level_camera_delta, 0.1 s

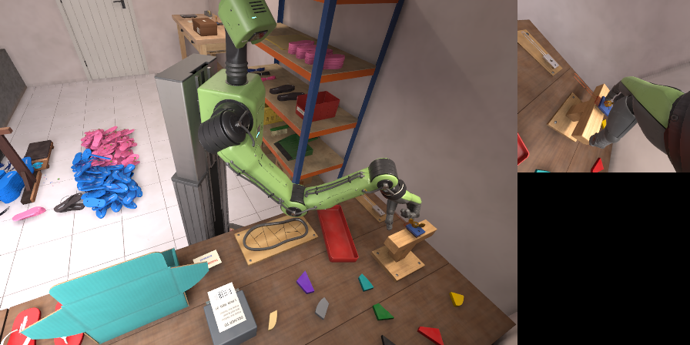R 475 622 494, 15 93 -35, 92 0 40, 53, tips 15 2 124, 15 98 124, 6 44 74, -10 40 66. Base. Camera 831, 3 66 75, 100 -4 0

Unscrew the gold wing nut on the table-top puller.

R495500484500505500497t500500500i501493501m500500501r500500500 B500500500
